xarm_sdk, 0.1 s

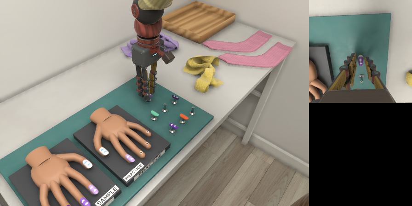R 577 -404 56, 0 0 -100, -39 -92 0, 25. Camera 358 181 586, 23 -69 -68, -94 -33 2
arm.set_servo_cartesian([577.1, -404.4, 56.4, -179.9, 0.0, -22.8])
arm.set_gripper_position(162)

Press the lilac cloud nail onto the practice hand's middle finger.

arm.set_servo_cartesian([576.7, -404.8, 56.4, -179.9, 0.1, -22.8])
arm.set_gripper_position(2)
